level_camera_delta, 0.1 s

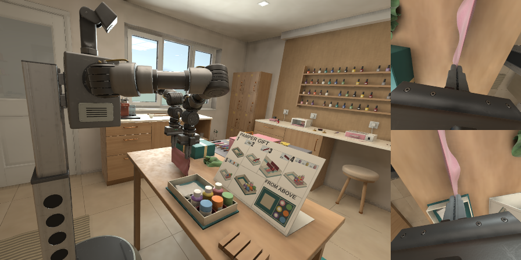R -15 346 872, 0 100 0, 85 0 52, 2. L -108 344 1026, 1 100 0, -85 0 -52, 2. Base. Camera 466, 2 22 97, 100 -8 0

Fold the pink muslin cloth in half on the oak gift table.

R492506495502500498498 L492506495501500499498 B500500500
